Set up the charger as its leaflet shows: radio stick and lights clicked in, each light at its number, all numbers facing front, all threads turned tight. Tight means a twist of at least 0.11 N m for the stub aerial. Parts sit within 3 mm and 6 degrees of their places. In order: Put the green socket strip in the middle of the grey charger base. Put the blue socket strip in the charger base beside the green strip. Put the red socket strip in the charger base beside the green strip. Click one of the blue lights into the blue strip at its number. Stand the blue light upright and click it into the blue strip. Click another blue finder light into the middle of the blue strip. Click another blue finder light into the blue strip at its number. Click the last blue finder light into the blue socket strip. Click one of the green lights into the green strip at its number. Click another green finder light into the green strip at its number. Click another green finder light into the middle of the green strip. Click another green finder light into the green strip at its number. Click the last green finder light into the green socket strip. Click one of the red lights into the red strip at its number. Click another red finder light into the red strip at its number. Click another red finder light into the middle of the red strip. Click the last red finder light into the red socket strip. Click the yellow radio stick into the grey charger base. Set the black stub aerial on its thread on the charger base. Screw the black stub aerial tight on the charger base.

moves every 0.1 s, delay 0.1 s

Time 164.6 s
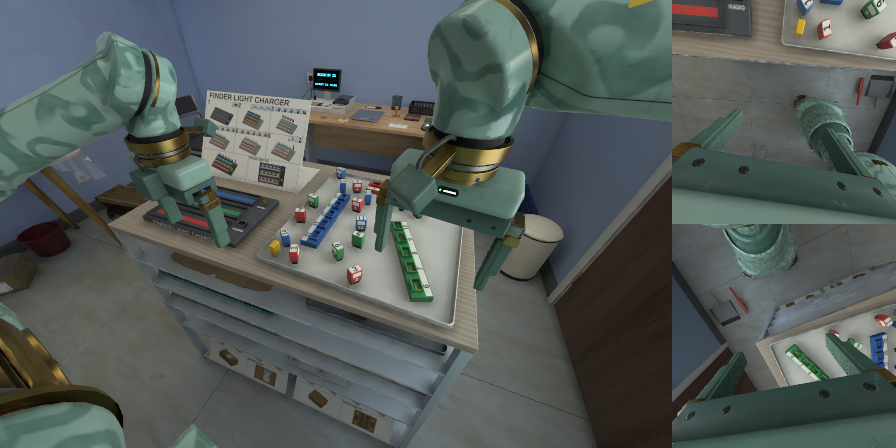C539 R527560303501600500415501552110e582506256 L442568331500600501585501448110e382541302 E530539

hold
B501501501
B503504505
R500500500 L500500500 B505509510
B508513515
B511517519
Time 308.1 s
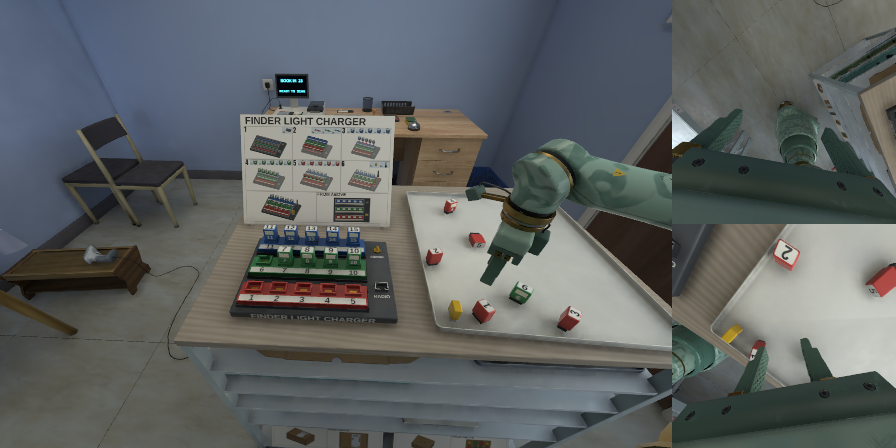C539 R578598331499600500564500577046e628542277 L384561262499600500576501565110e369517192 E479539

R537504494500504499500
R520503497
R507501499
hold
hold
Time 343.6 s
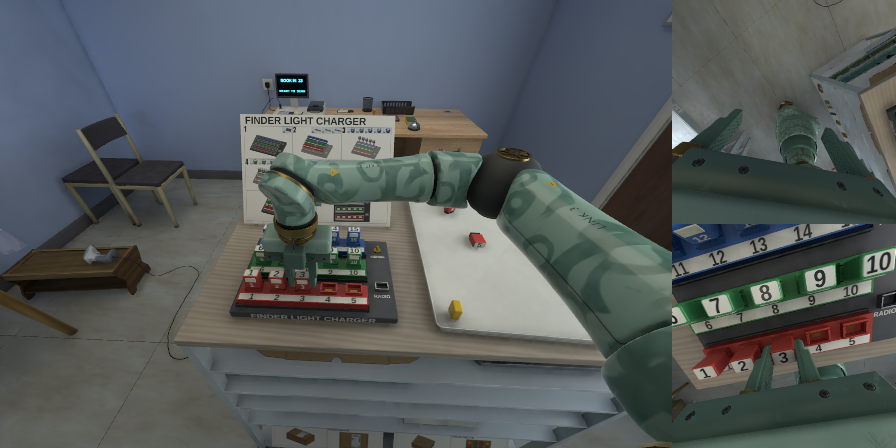C539 R483602329500600500600500494029e556544325 L384560262499600500576501565110e369517192 E479539

hold
hold
hold
R500497500
R500480499
R502462500501500500503
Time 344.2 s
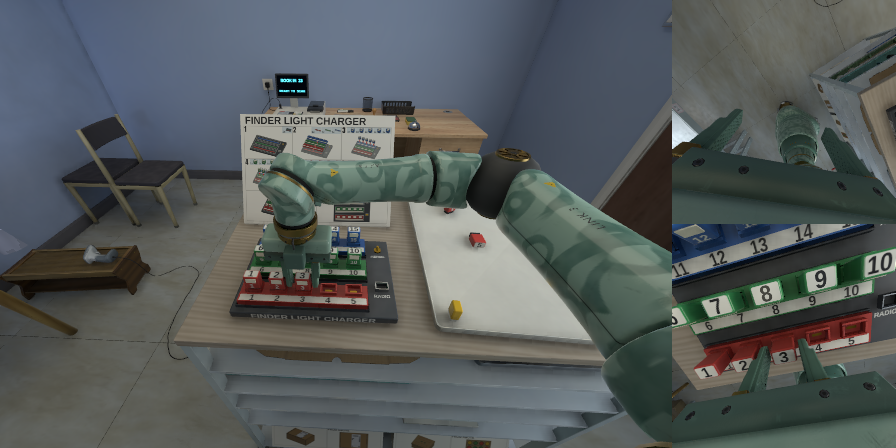C539 R483601329500600500600500494039e556544325 L384560262499600499576501565110e369517192 E479539

R510451503504500500500
R520451507507500500500
R536471514508500499500
R551493520509501499500
R558507523510501499500
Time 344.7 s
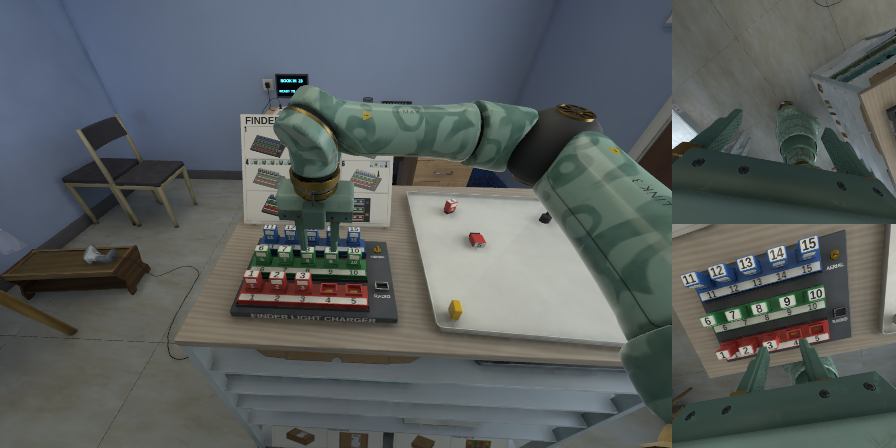C539 R495581334500599511600500493042e564530324 L384561262499600500576501565110e369517192 E479539

R558512523510500499504
R557514522511500499500
R557514522511501499500
R558514523511501498500
R557513523512501498504
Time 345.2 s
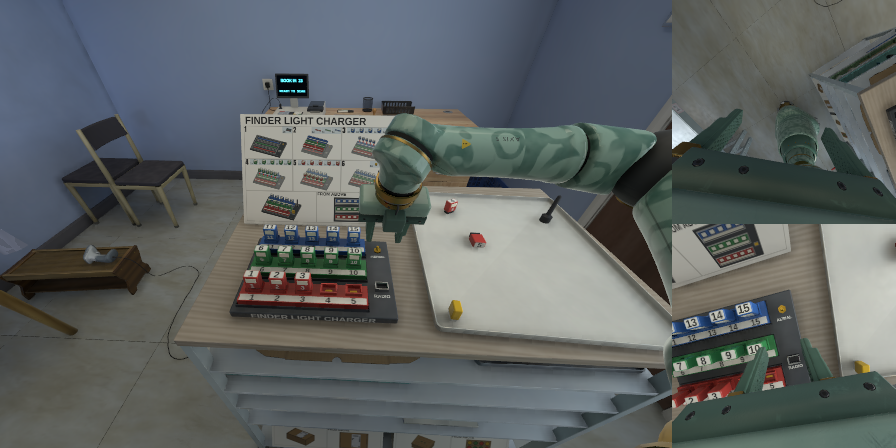C539 R526587346502595530600501493046e594533315 L384560262499600500576501565110e369517192 E479539

R557513523512501499500
R557512522512501499500
R557512522511501499500
R556512522511500499500
R558512523511500499500
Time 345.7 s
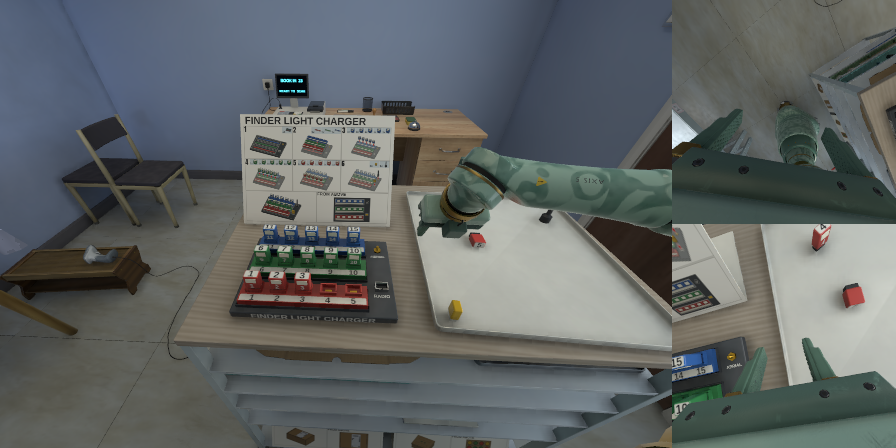C539 R557594359504587549600500492050e616540297 L384560262499600500576501565110e369517192 E479539

R558512522511501499503
R557511522511501499500
R554510521510501499500
R546509518507501500500
R534507513505500500500
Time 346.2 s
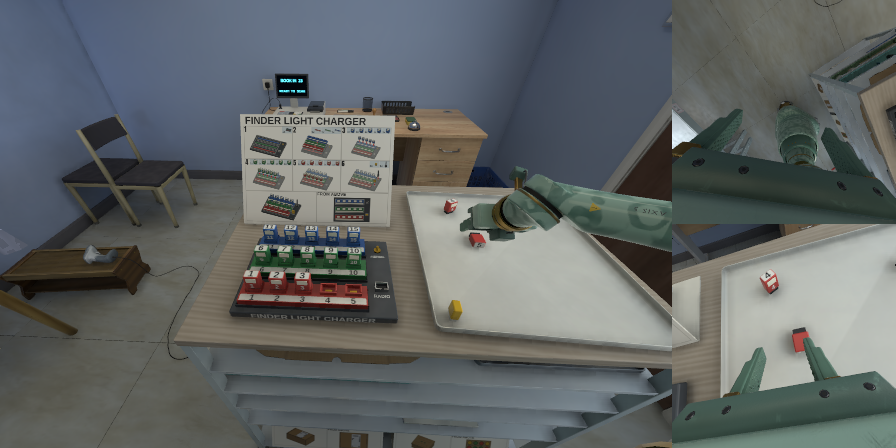C539 R588601370506576564600500491053e627543279 L384560262499600500576501565110e369517192 E479539

R518504507
hold
hold
hold
R497507502
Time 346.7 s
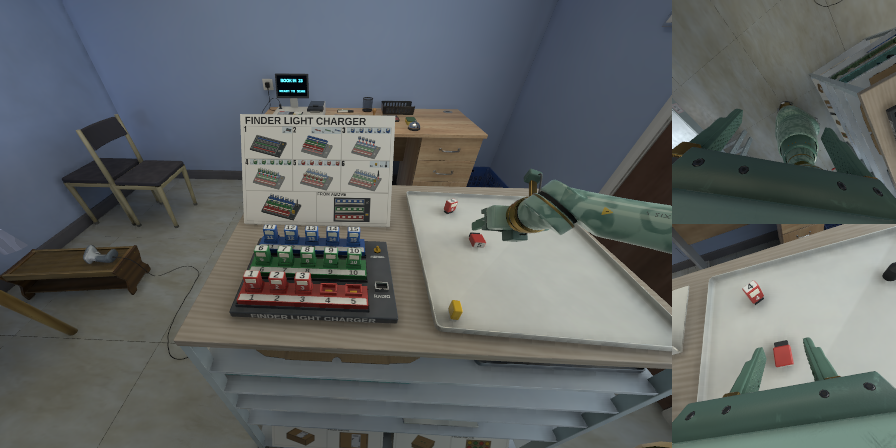C539 R594602373506574566600500491053e628543276 L384560262499600500576501565110e369517192 E479539

R494515503
R495520503
R498520502
R499517500
R500513500
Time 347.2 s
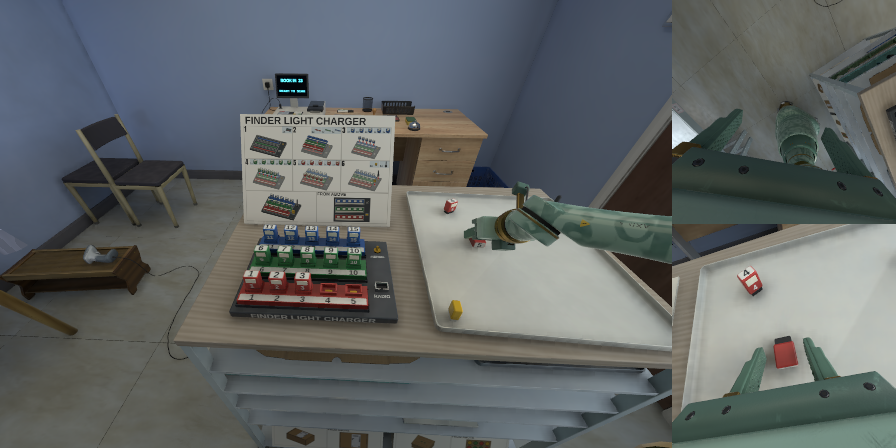C539 R592611374506575566600500491053e626544280 L384560262499600500576501565110e369517192 E479539

R500507499
R500502499
R500500499500501500500
R500499500500501500460
R500499500500500500460
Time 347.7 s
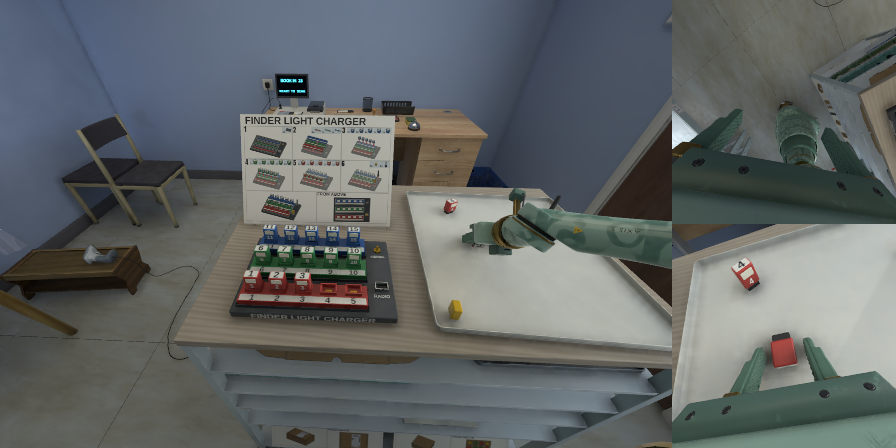C539 R592614374506574566600500491053e626544281 L384560262499600500576501565110e369517192 E479539

R500499500500500500460
R500500499500500500490
R500500499500500500490
R500500500500500500490
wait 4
R500480500
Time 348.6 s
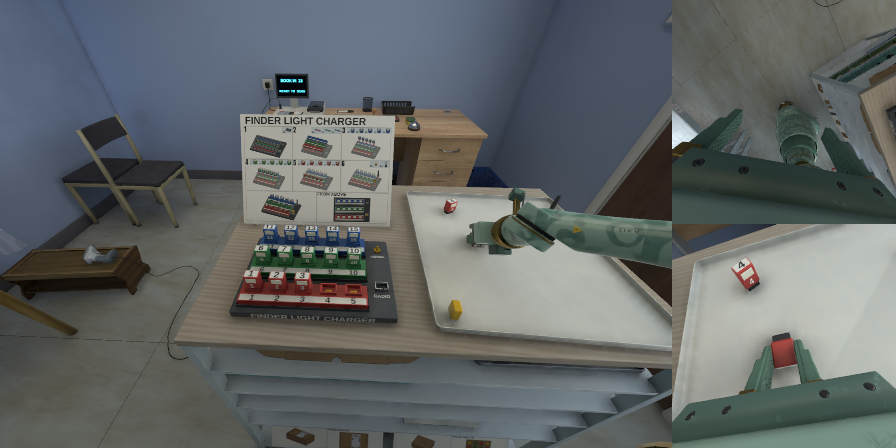C539 R592614374506574566600500491029e626545281 L384560262499600500576501565110e369517192 E479539

R499463498499501501500
R495471492490508502500
R490488486481517503500
R490500486473524506500e483495533
R493504487468528511500
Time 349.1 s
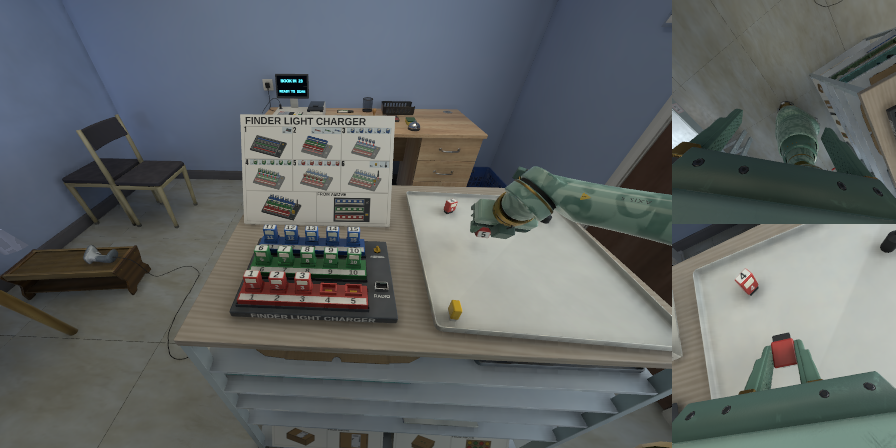C539 R589604370513586550596501473029e625543283 L384560262499600500576501565110e369517192 E479539

R493503488468529515500
R491504487470529518500
R489502489473529521500
R489500491475530524500
R488499493479530527500
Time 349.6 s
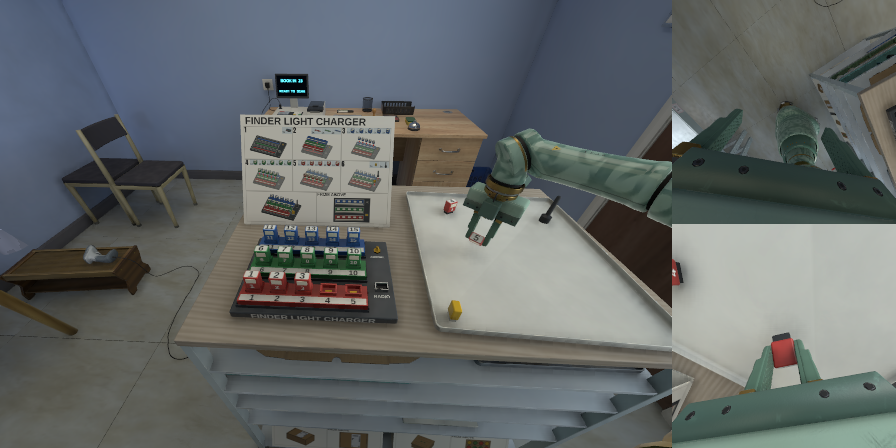C539 R585606364492599493567500426029e614542298 L384561262499600500576501565110e369517192 E479539

R488499495482529529500
R488498496486529531500
R488498498489528531500
R490499498494522525500
R492500497497516518500
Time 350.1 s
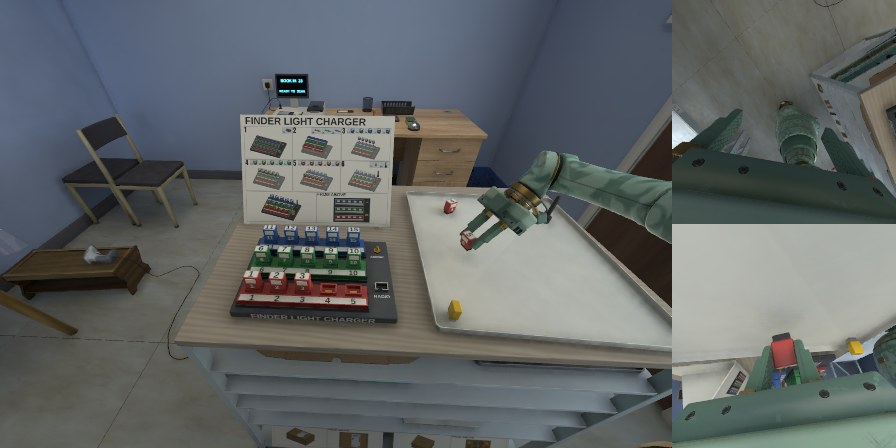C539 R578606362435575487519499402029e614547299 L384561262499600500576501565110e369517192 E479539

R495500498499508509500
hold
R500501499
hold
hold
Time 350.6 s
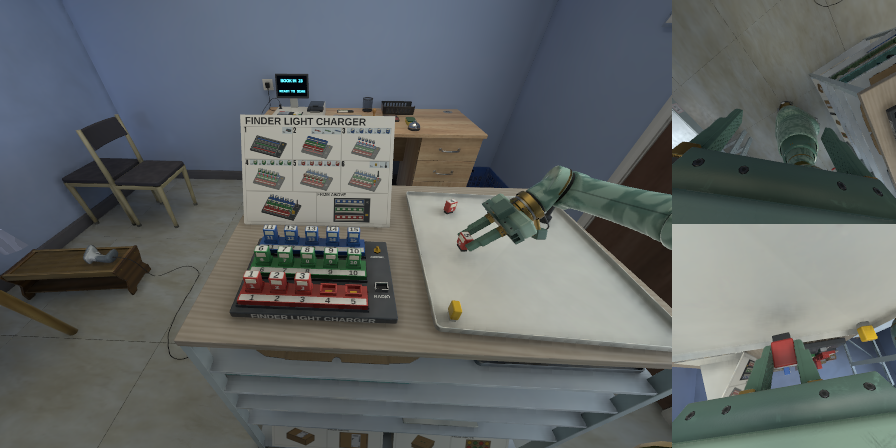C539 R576606361425566493509499400029e617549295 L384561262499600500576501565110e369517192 E479539

hold
R500504500
R500508499500501500500
R500510499
R501510499
R500509500
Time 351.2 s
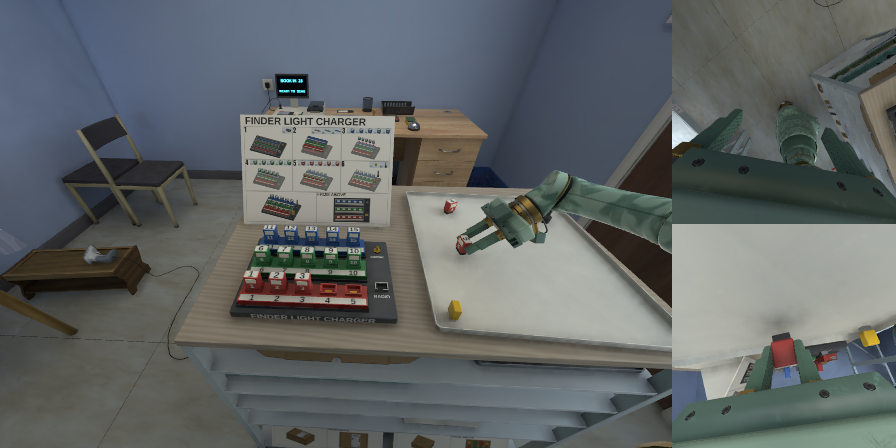C539 R576609361425566493508499400029e616550295 L384561262499600500576501565110e369517192 E479539

R500508500
R500505500
hold
hold
hold
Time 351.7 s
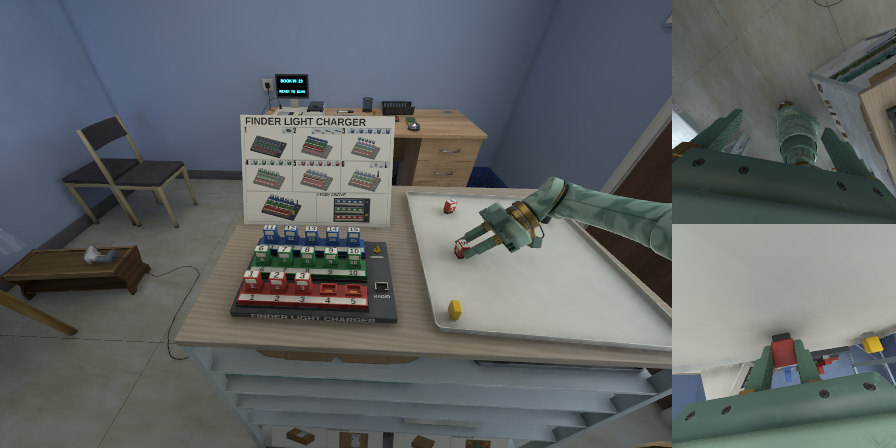C539 R576612361425566493508499400029e616551296 L384561262499600500576501565110e369517192 E479539

R500501499
R500500499500500499518
hold
hold
hold
R500497500
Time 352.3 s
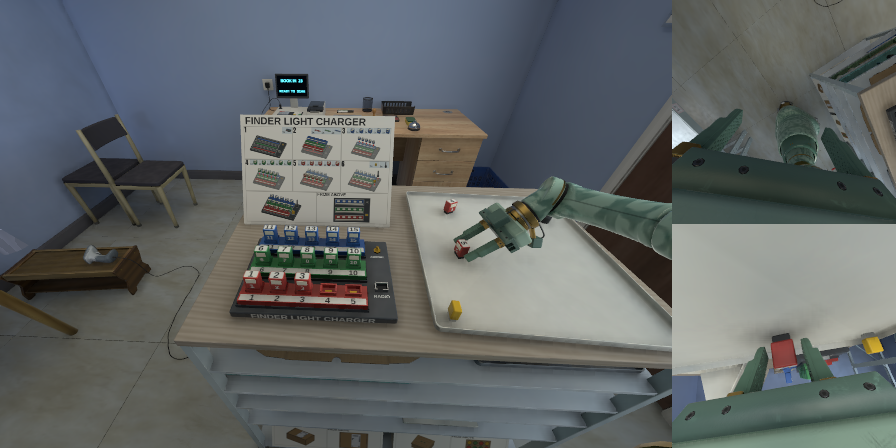C539 R576612361426567493508499400047e616551296 L384561262499600500576501565110e369517192 E479539

R501487500501500496500
R501478499501500489505
R500481498501499476500
R499490498502499464504
R498493499504500459500
